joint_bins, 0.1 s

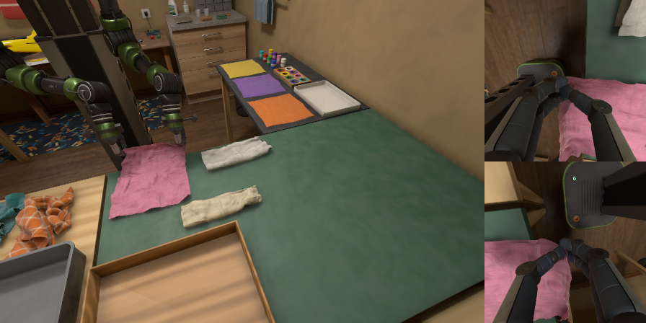R joints -57 -1 87 -28 -70 -117, 321 85 42, -14 0 -99, -99 1 14, 0, tips 0 -5 145, 12 0 146, -12 5 148. L joints 25 -19 103 22 -59 139, 345 313 41, -14 0 -99, 98 -17 -14, 0, tips 0 0 143, 12 -5 147, -12 2 146. Torso joints 752. Base. Camera 1090 342 600, -68 21 -70, 33 94 -4

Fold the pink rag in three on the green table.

129 128 129 128 127 127 0 128 128 128 128 128 128 128 128 128 127 128 129 127 127 129 0 128 128 128 128 128 128 128 128 128 128 128 128 128
